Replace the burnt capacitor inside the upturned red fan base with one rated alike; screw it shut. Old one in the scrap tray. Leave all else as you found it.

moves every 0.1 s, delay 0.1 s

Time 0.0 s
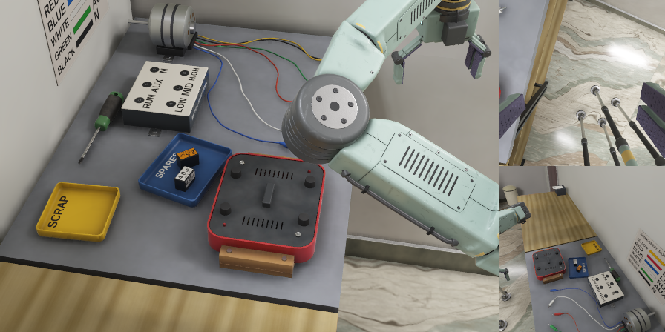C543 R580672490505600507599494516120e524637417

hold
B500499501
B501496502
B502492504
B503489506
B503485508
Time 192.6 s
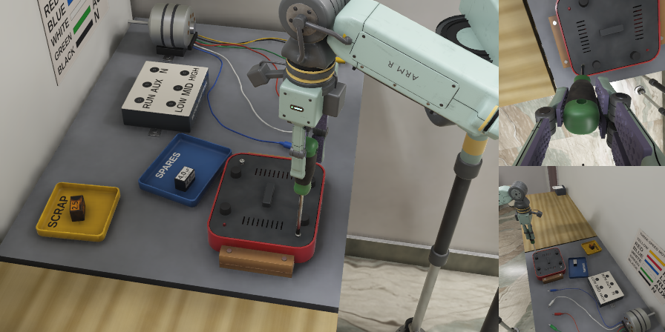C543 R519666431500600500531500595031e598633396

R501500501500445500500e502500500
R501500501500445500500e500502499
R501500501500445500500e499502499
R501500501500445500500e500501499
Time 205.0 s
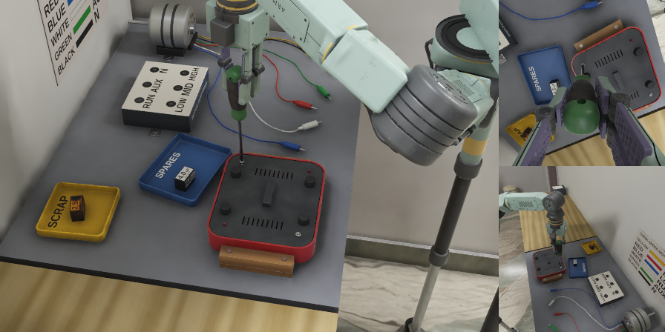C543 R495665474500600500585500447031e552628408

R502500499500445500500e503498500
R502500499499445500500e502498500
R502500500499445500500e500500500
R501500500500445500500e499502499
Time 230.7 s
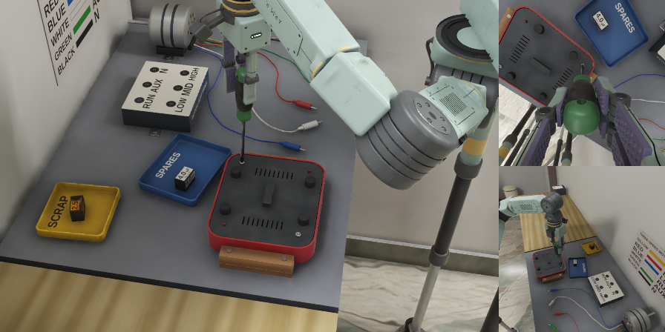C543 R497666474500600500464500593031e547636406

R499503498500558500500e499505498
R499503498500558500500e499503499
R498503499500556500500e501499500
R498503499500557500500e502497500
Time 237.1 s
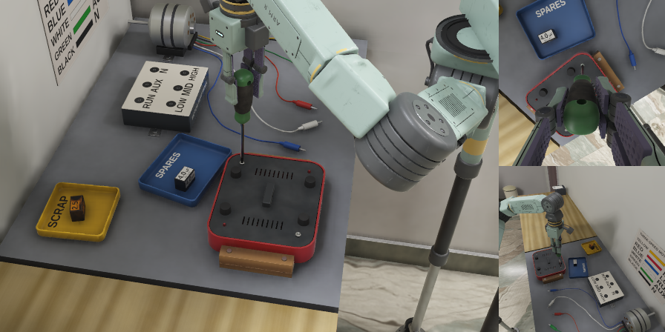C543 R496666474500600500580500560031e547636406

R498503501500554500500e499501500
R498503501500554500500e499501500
R498503501500555500500e499501500
R499503501501555500500e497505499
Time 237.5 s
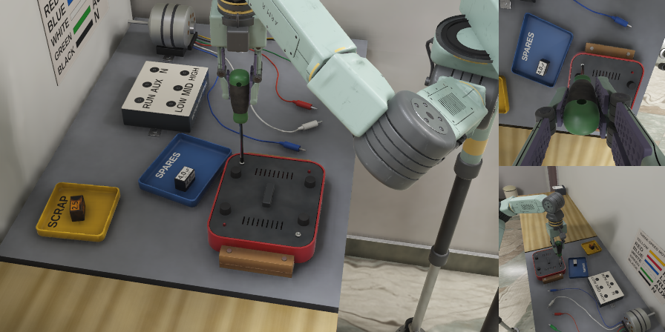C543 R496666474500600500600500497031e547636406

R499503501501556500500e498503500
R499503502500556500500e500499500
R500503502500557500500e498502500
R500503502500557501500e499502500
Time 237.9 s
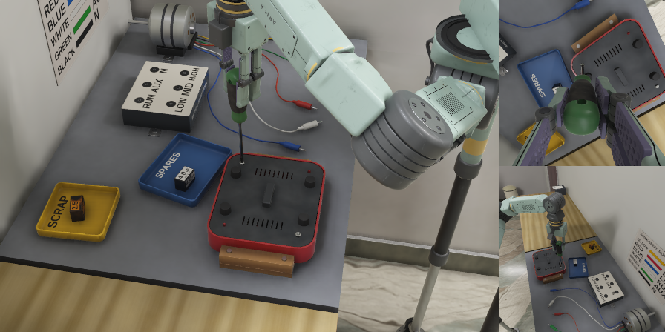C543 R495666474501600500563500422031e546636406

R500503501501553500500e496508499
R500503501501535500500
R500503501500516500500
hold
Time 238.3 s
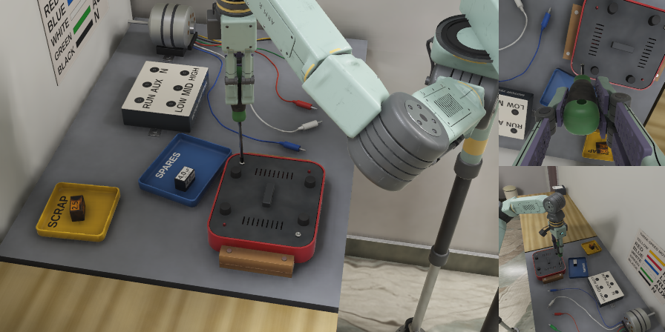C543 R495666475500600500503500400031e545637407

hold
R500501500501501500500
R500498500501499500500
R500493500500499500500
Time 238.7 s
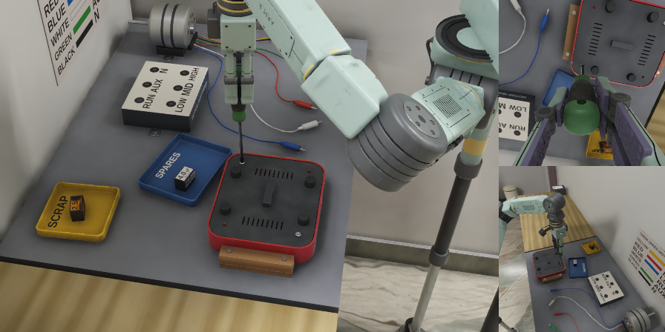C543 R496666475500600500501500400031e545638407

R499487501500498500500
R493479502499495501500
R485476505498491503500
R473483510497483505500
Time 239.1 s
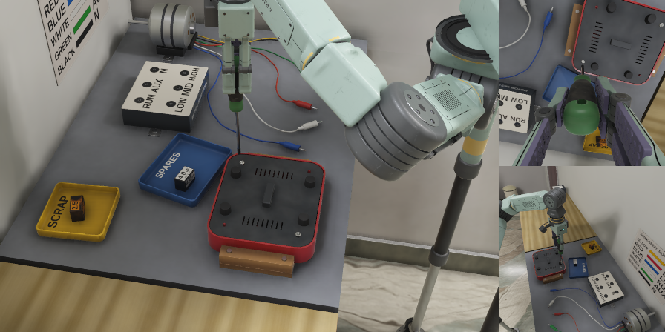C543 R493660476499600500507500400031e544634408

R462495514496477507500
R455501515496473509500
R454502516497472510500e480487527
R454502516498471511500e475495527
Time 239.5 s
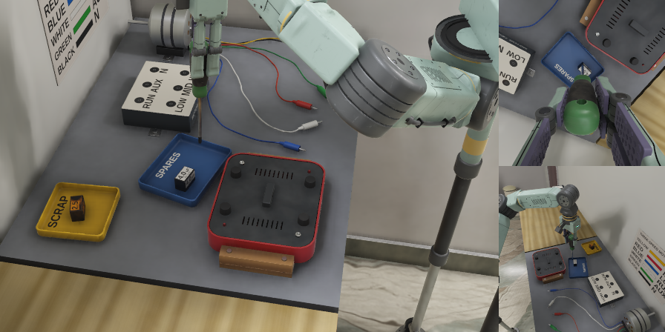C543 R478657481491599492540496408031e539625418

R453503516498471512500e474499528
R453504515498472512500e472506528
R454504516499472513500e473506529
R455505516501473513500
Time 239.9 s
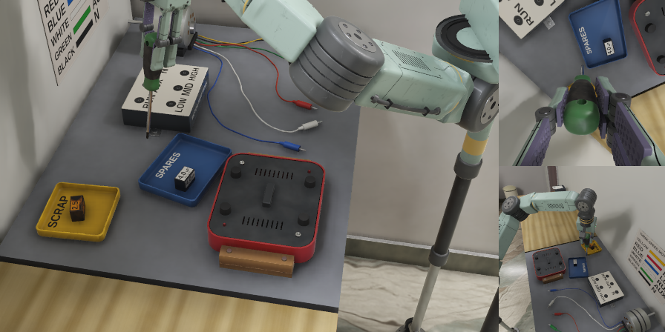C543 R458658488481597484573503432031e527625430

R454505516501473514500
R455506515501474514500e479508531
R456511515502475515500e476517529
R467528511502481512500
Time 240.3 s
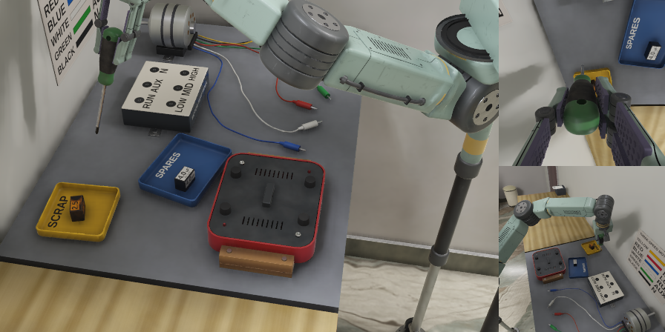C543 R439661495471593476592519465031e518626444

R478542507501488508500
R490544503501495504500
R497539501
R500527500
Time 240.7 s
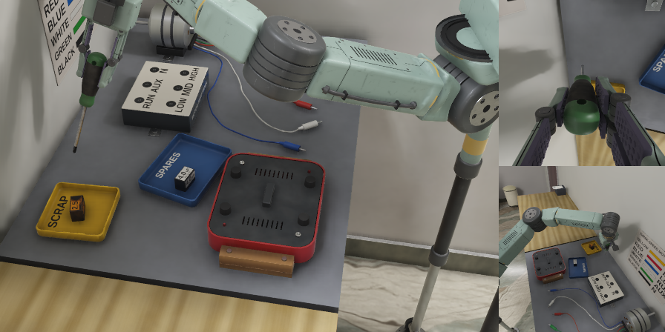C543 R431674497466590472594529480031e512635448

R501517501
R500509505500500499500
R499506510500500498500
R498509519501500496500
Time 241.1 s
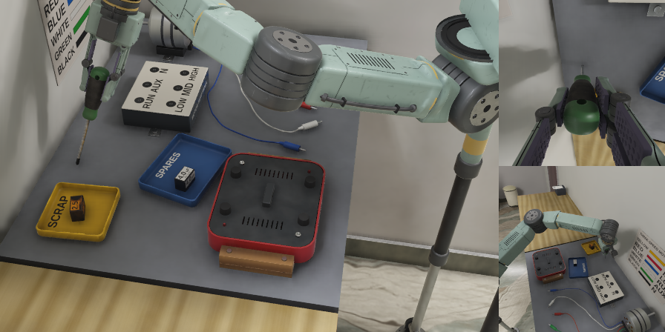C543 R431683498466590472594529480031e511638447

R498514527502501494500
R496519530502501493500
R495522529503501493500
R494525526503501494500
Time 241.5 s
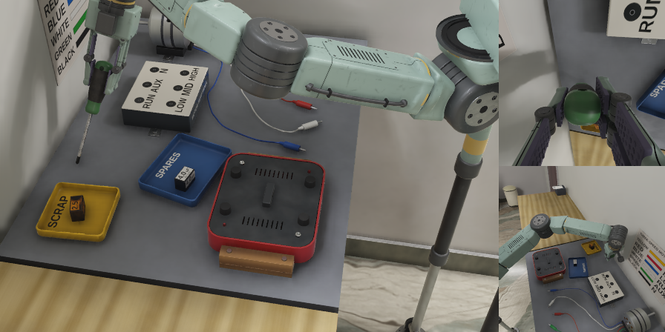C543 R430687509473592472595522480031e506641457

R494526523502501494500
R495528522502500493500
R495529520502500493500
R496531517503500493500
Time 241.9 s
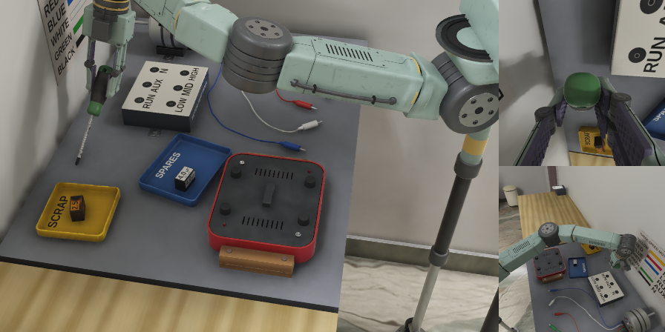C543 R428698519481595474597514479031e502647468

R497531514503500494500
R497529511502500495500
R498525508502501495500
R499519505
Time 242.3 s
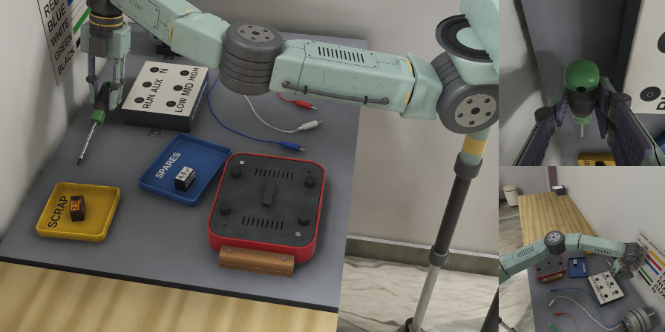C543 R426710524489596475598506480031e500655477

R499514503502500498500
hold
R500504501
hold
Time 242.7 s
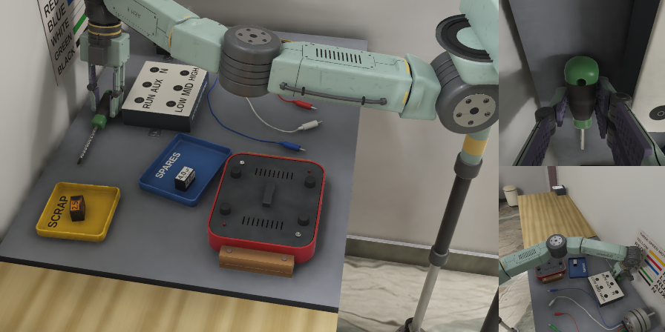C543 R426714525491597476598504479031e500658481

hold
R499501500502500499515
hold
R500500500
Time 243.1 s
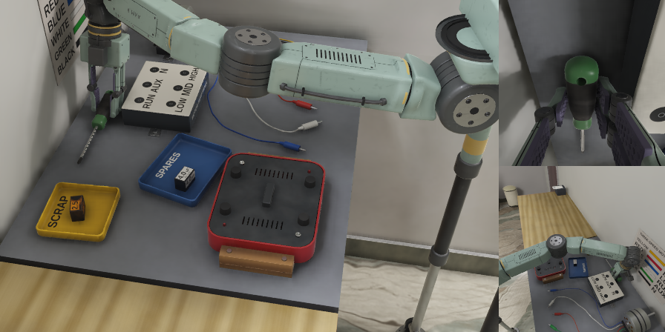C543 R426715525491597476598503479032e500658480

hold
hold
hold
R500499500
R500495501
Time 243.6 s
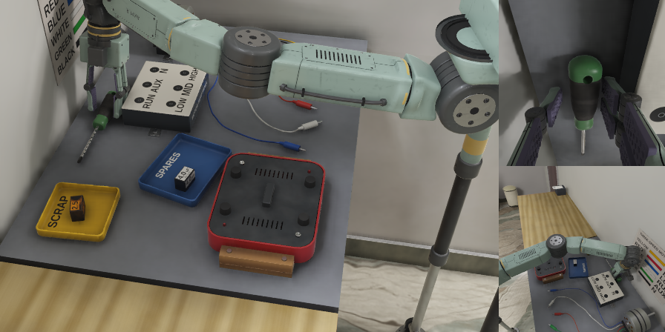C543 R426715525492597477598503479046e499658480

R501490502
R502480504501500501500
R504472505502500502500
R507465503506501505500
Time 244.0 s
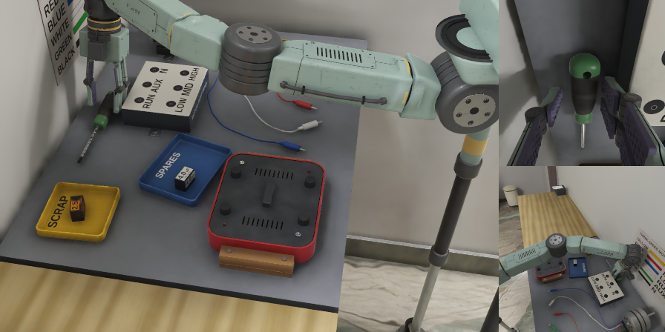C543 R427711526492597478598504479046e500656480

R510464498511501508500
R512468494514502510500
R513472492515502511500
R512478493514502510500
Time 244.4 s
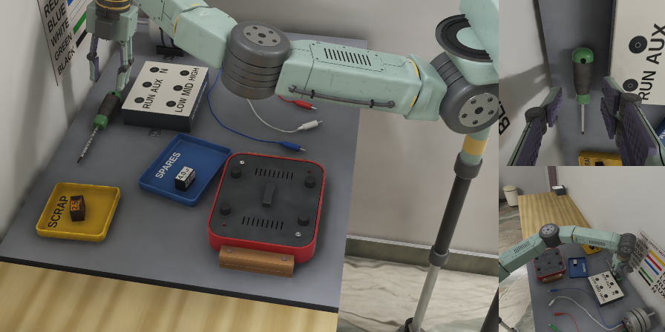C543 R430696526481598491596517479046e502649465

R509482494511501508500
R506487496508501505500
R504492498505501503500
R502497499
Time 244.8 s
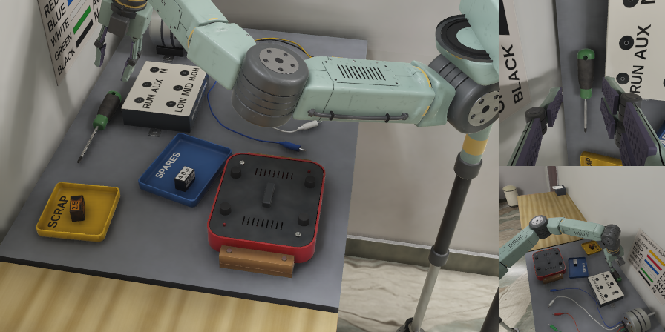C543 R435688524468595507593533481046e507647448

R501500499501500500500
R500500500
hold
hold
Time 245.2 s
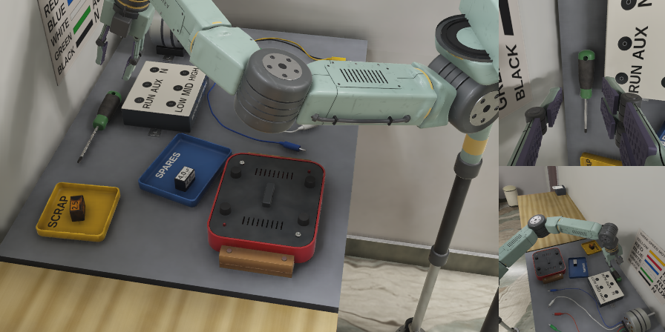C543 R435687523467594510592534481046e508647446

hold
hold
hold
hold
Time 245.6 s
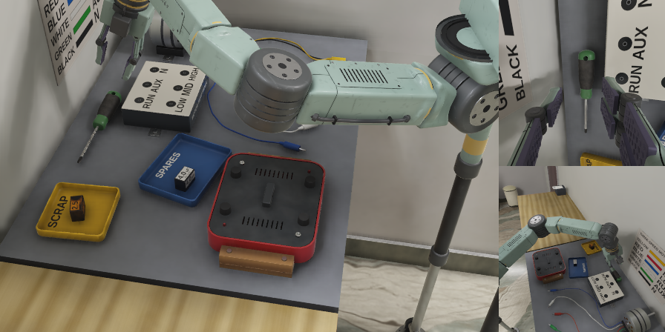C543 R435687523468594510592534481046e508647446

hold
hold
hold
hold
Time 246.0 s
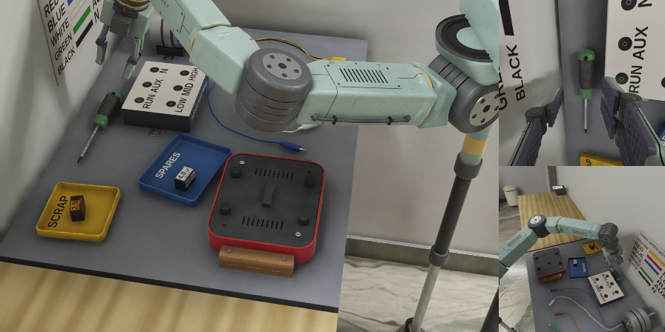C543 R435687523468594510592534481046e508647446

done
